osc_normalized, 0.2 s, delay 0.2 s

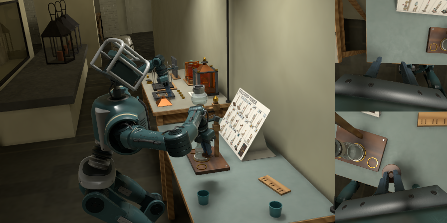R 405 -183 162, 23 13 -96, 51 -86 1, 14. L 332 403 269, 25 -3 -97, -16 -99 -1, 52. Base. Camera 49 -1575 897, 12 93 -35, 99 -16 -7

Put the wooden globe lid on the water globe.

[-0.047, 0.123, 0.256, 0.000, 0.000, 0.000, 1.00, 0.000, 0.000, 0.000, 0.000, 0.000, 0.000, 0.06, 0.000, 0.000, 0.000]
